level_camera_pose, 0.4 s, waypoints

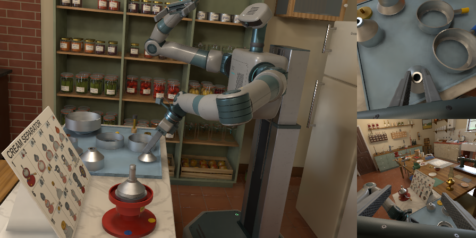R -37 4 1614, -35 32 -88, -86 27 44, 128. L -78 544 1376, -51 85 11, 21 0 98, 26. Base. Camera 601, 3 28 96, 100 -9 0
R491501653465532412414527544128 L480636594449585511521500598026 B500500500

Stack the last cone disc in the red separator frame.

R491501654465532412414527544128 L480618579448585504508500600017
